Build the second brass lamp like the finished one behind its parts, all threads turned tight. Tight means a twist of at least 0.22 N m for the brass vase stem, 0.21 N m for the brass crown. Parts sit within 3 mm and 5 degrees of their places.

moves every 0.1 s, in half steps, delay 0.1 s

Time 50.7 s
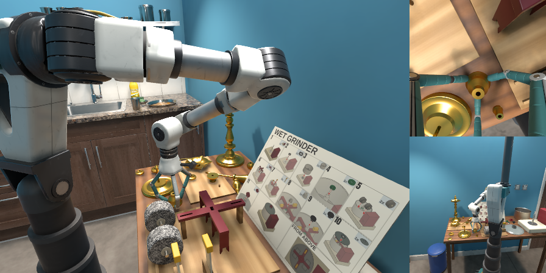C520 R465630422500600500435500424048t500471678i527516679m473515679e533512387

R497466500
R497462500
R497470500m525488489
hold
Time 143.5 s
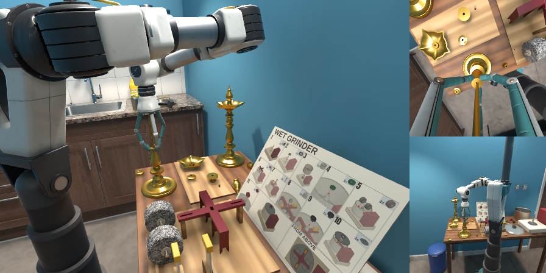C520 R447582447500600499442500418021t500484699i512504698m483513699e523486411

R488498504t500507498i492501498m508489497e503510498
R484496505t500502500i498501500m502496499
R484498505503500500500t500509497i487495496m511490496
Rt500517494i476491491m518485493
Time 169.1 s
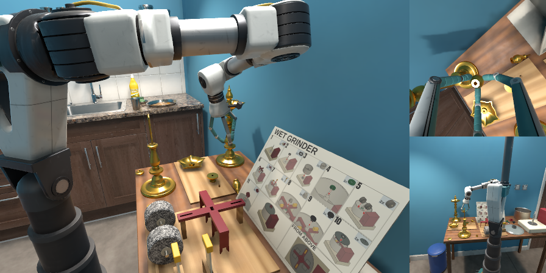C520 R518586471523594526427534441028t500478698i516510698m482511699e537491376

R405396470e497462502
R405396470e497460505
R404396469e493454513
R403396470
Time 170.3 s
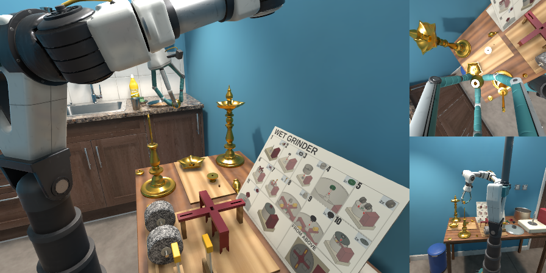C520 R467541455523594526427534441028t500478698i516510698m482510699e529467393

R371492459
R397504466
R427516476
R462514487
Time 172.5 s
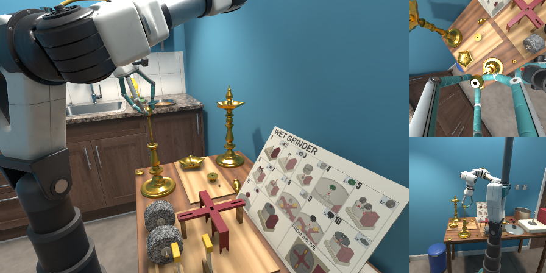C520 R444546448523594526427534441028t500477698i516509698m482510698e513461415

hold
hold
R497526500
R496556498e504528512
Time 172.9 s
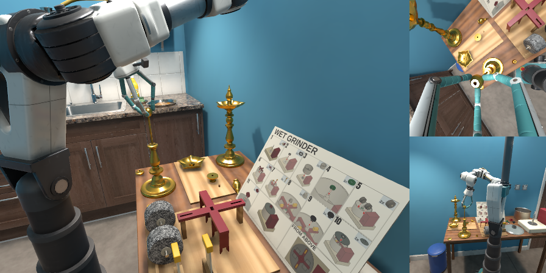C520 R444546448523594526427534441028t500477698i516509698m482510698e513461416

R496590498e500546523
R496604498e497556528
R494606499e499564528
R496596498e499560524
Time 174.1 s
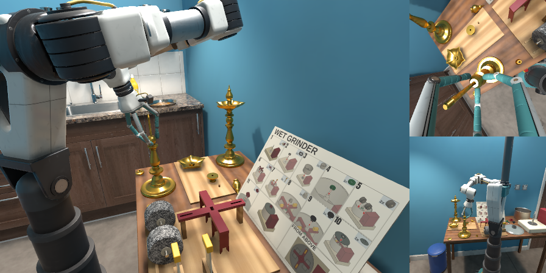C520 R444574448522594526427534441033t500474699i518510698m481511699e511477424

Rt500496500i506503500
Ri505503500m496503500
Rt500500501i503502501
hold
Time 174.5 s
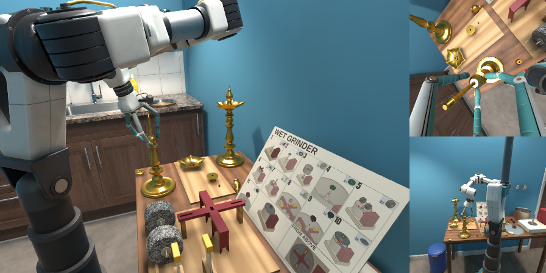C520 R444574447522594526427534441045t500470699i524514699m476514699e511477424

Rm499501501
Rt500500499
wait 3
R496470498t500497501i503502500m498501500
R496440498t500495501i504502500m496502500
R496402498t500496500m497502500e516442465
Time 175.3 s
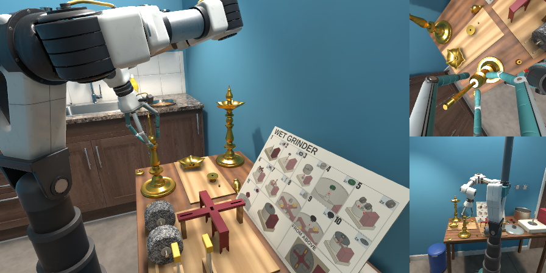C520 R444573447522594526427534441048t500470699i526515699m473515700e511476424

R494380499e515428458
R492364503e513426455
R486368511498500501500e505434461
R466408537494500505500e489462493
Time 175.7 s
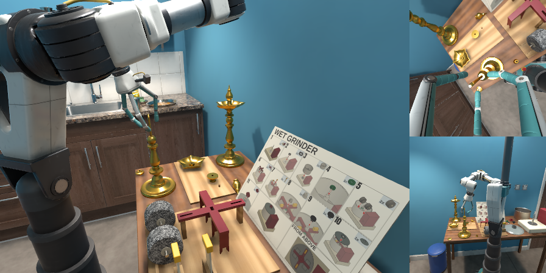C520 R444555448522594527427534441056t500466699i530517699m471517700e512465419

R445460563491500507500e469490529
R438528577487500510500
R443578573487500510500
R453610560487500510500
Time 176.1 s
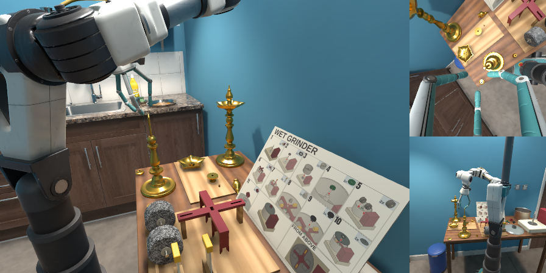C520 R437545456519596522425529440056t500466699i530517699m471517700e508461422

R460622549489500511500
R463628544489500511500
R465628543489500511500e484586535
R467630542489500511500e480584533
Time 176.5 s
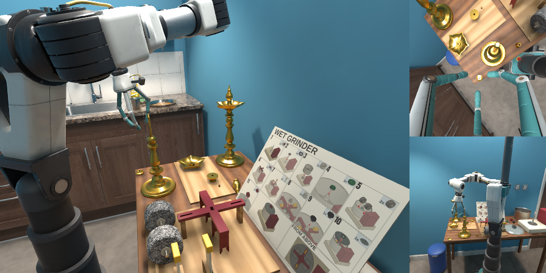C520 R429565465513598514424519438056t500466699i530517699m471517700e503475431

R465628543490500510500
R465630543490500510500
R465628543490500510500
R465626543489500511500
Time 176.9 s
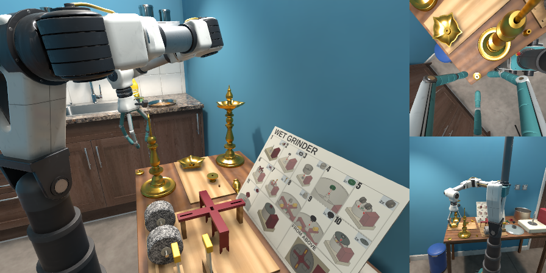C520 R423587472507600507423510437056t500466699i530517699m471517700e498490437

R467622539490500510500
R475602530493500508500
R484578518497500505500
R491546507
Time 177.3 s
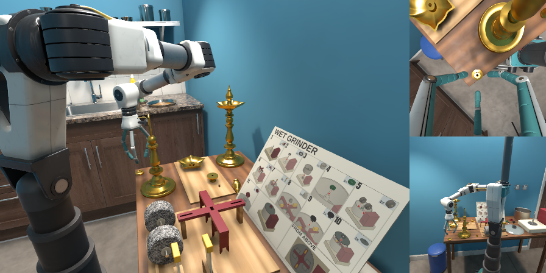C520 R418608478501600500423501437056t500466699i530517699m471517700e491505441

hold
hold
hold
R499498498
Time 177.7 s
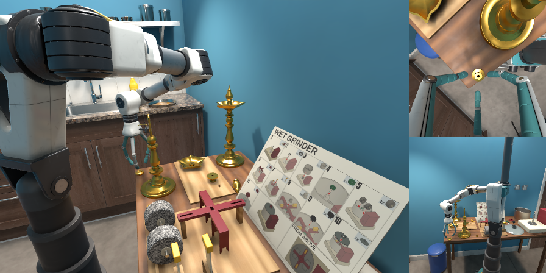C520 R417614479500600499422500437056t500466699i530517699m471517700e490510441

hold
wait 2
R498524497t500503500i498499500m502499500
R498546494i496498499m505497499
R498560494502498499500t500509498i489494497m512493497
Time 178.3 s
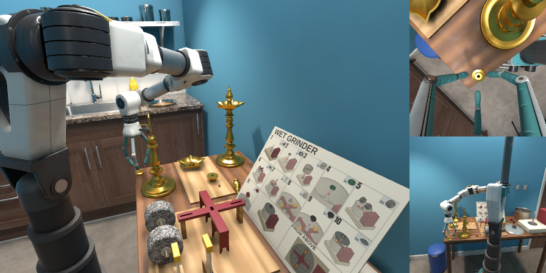C520 R417616479500600500422500437053t500467699i529516699m472517700e490510441

R498550497t500502500i498499500m503498500
R498532497t500498501i503502501m496502501
R499514498i505503502
hold
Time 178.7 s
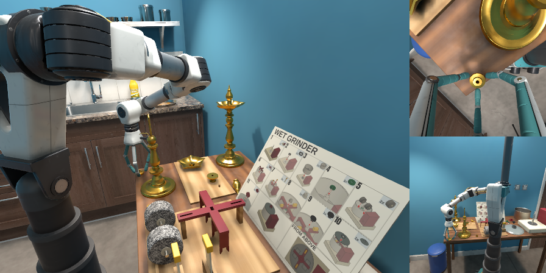C520 R417624479500600500423500436047t500469700i526515699m475515699e488515441

Rt500503500i498499500m503498500
Rt500506500i496497500m504498500
Ri496497500m504498500
Rt500505500i496498500m504498500
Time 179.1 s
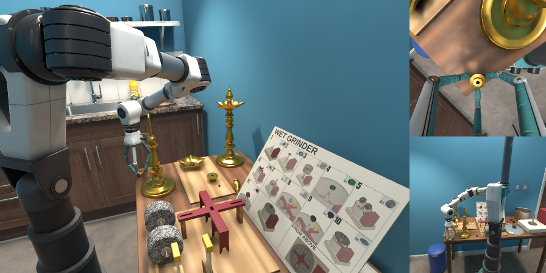C520 R417624479500600500423501436042t500473700i524514699m477513699e488515441

Rt500506500i495498500m504498500
Rt500501500i499500500m500499500
Rt500506498i492495498m508495498
Rt500512495i484490494m516490494
Rt500518494i478486492m522488492
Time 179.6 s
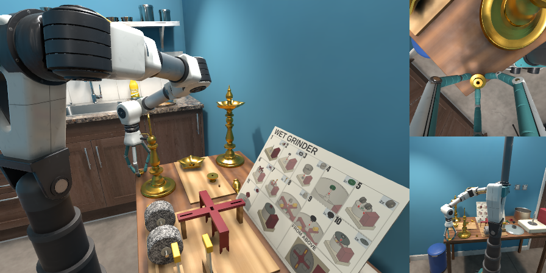C520 R417624479500600500423501436038t500476700i522513700m478513700e488515441

Rt500517495
hold
Rt500516496
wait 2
R497496500
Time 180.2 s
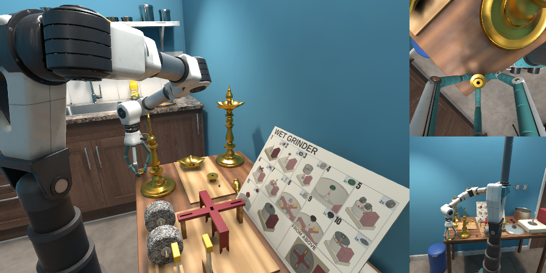C520 R417624479500600500423500436035t500477699i521513699m480512699e488515441

R497492500
R499482498e506486501
R499472498e510478500
R503450495
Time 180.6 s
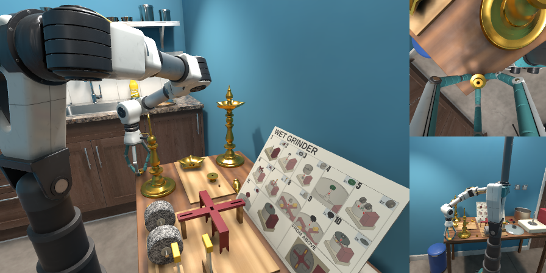C520 R417623479500600500423500436035t500477699i521513699m480512699e488515441

R507428489
R515402480
R522382470
R528368465
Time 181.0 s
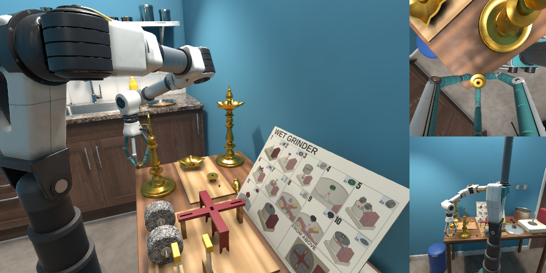C520 R419611477500600501423501436035t500477699i521513699m480512699e492508440

R530364461t500515496i479485492
R530362461e551420465
R532364460e552420459
R530362461
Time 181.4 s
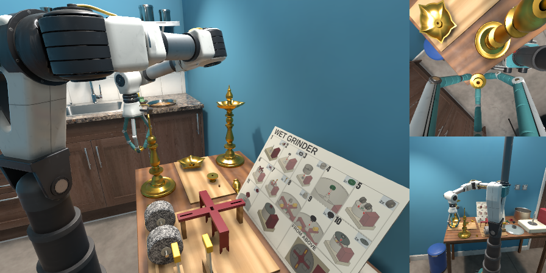C520 R424589471500600501423501436035t500477699i522512699m480512699e501495435

R530364461
R532362462
R532364462
R533364458e540432444
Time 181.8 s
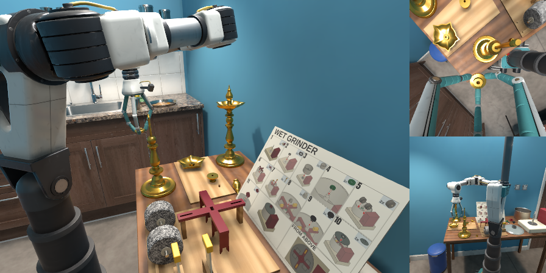C520 R430566464500600501423501436035t500477699i522512699m480512699e509482428

R537370453e540436438
R548388442
R558414431
R553456435
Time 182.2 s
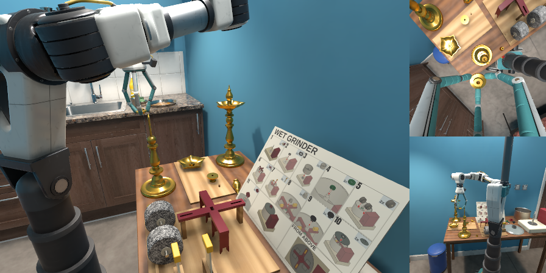C520 R437545456500600501423501436035t500477699i522512699m480512699e515472418

R542492449
R522508470
hold
hold
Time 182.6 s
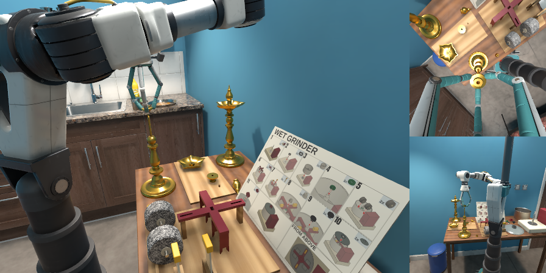C520 R445543448500600501423501436035t500477699i522512699m480512699e522471408

hold
hold
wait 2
R497506500498500501500
R497512500
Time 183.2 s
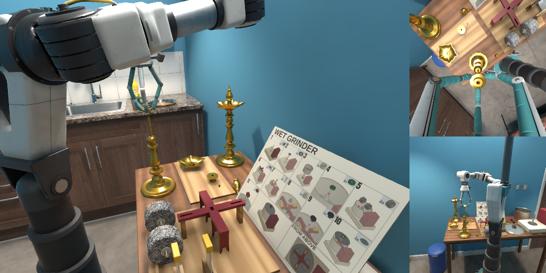C520 R445543448500600500423501436035t500477699i522512699m480512699e522471407

R497516500
R497514500498502501500
R497510500
hold
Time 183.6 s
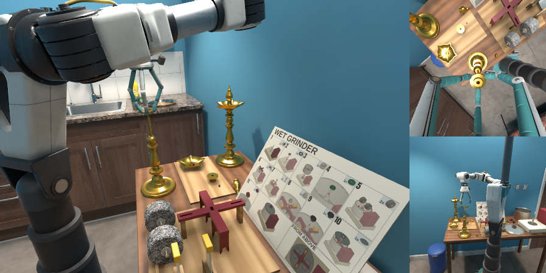C520 R445546448500600499423499436035t500477699i522512699m480512699e523473408

hold
hold
hold
R496518498
R496542498
